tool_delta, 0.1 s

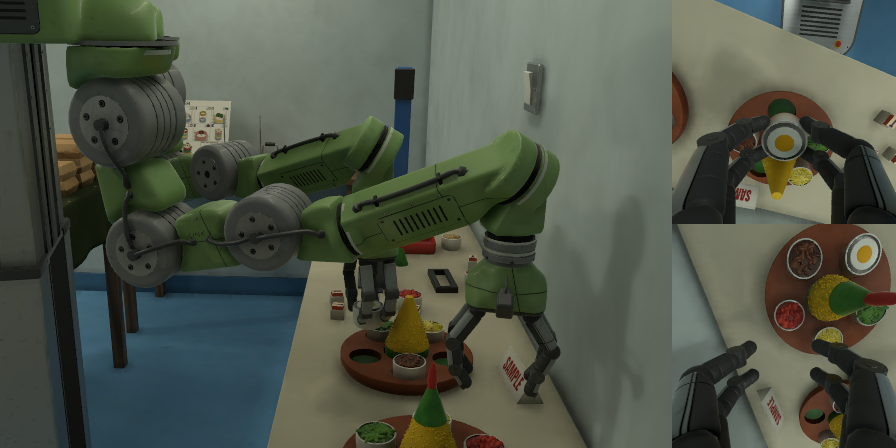R 203 400 734, 0 100 0, -97 0 23, 60, tips 18 -38 147, 18 39 146, -18 39 146, -18 -38 146. L 56 414 965, 0 100 0, -27 0 96, 31, tips 19 24 146, 18 -23 146, -18 -23 146, -18 24 146. Base. Camera 514, 0 28 96, 100 -1 0

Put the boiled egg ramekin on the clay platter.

R500500500500500500499t500500500i500500500m500500500r500500500 L504493536500500499485t500488496i500518494m500518494r500482494 B500500500
